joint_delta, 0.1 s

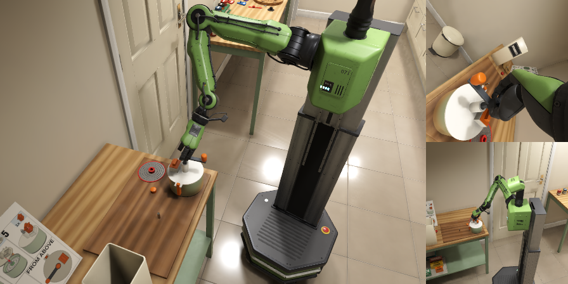R joints -48 104 124 -40 75, 417 -391 193, 14 -37 -92, 94 33 1, 21, tips 15 27 124, 23 62 126, 6 63 125, -10 43 56. Torso joints 769. Base. Camera 1052 123 1035, -62 -38 -69, -54 84 2

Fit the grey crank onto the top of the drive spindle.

R501504504496504484t501513497i499492498m500493498r500499501 T486 B500500500
